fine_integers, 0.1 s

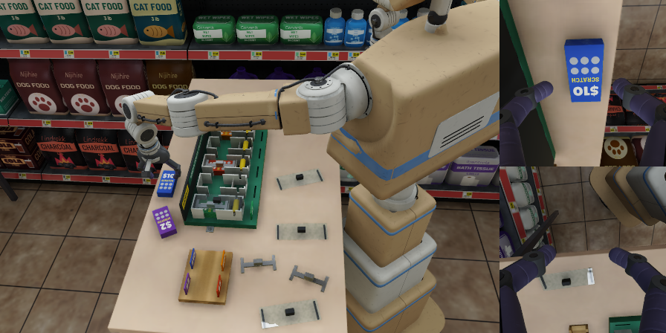R 326 -188 177, 0 0 -100, -70 71 0, 54, tips 0 -36 146, 0 35 146. L 442 544 76, 13 -11 -99, 59 80 -1, 61, tips 0 39 146, 0 -39 146. Base. Camera -501 733 1051, 61 -32 -72, -52 -85 -6
32588,-18801,17699,11963,-29010,-50,5390,0,-3563,14582,0,3487,14639,44153,54379,7629,9311,28302,-918,6093,0,3899,14607,0,-3854,14644,0,0,0

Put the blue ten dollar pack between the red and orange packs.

32576,-18839,17689,11964,-29011,-64,5410,0,-3514,14576,0,3566,14645,44273,54378,7010,9423,28241,-838,6157,0,3918,14609,0,-3869,14649,-3,4,2
